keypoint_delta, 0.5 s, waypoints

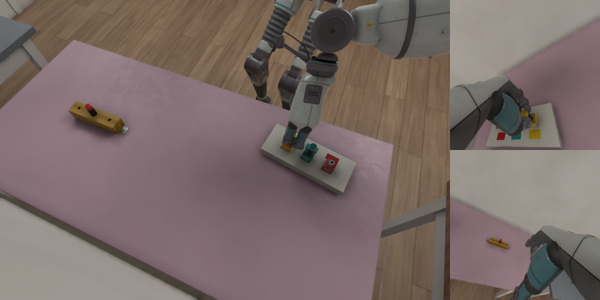R -320 240 743, 0 100 0, -60 0 -80, 119, tips 21 -14 152, 30 130 154, 6 130 155. L 171 567 351, 1 100 -1, 21 0 98, 7, tips 22 -44 153, 33 -73 154, 8 -70 154. Camera 648, -1 88 48, 100 1 0

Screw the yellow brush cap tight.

R500500500500500499500500499t500500500 L503500499509500485487500515t502483494i498509497m500507497
